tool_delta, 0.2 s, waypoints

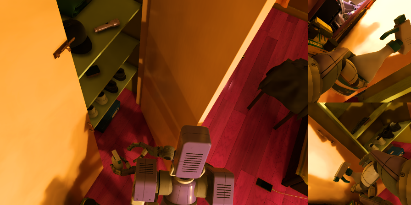R 8 1582 507, -84 29 -46, -44 15 89, 74, tips 15 2 125, 21 91 125, 4 92 125, -12 92 122. L -89 1722 498, -74 8 67, 67 -1 74, 57, tips 14 -9 125, 20 -86 128, 2 -76 126, -13 -80 122. Camera 2366, 8 87 48, 100 -9 0

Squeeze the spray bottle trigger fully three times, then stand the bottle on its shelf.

R509514527502492498501t500500500m500500500r500500500 L501500500500500500485t503474496i501501500m502519494r500500500
